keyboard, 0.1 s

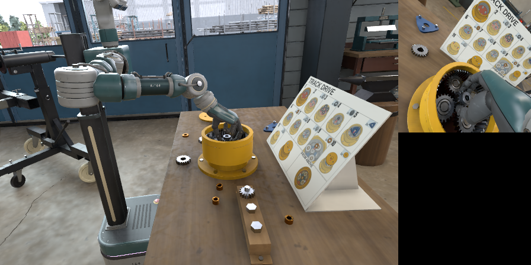R 74 360 753, -1 100 1, 100 1 0, 29, tips 15 25 124, 24 68 125, 5 70 125, -10 43 56, -22 42 51. Base. Camera 453, -2 40 92, 100 6 0

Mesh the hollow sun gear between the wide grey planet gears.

> x15
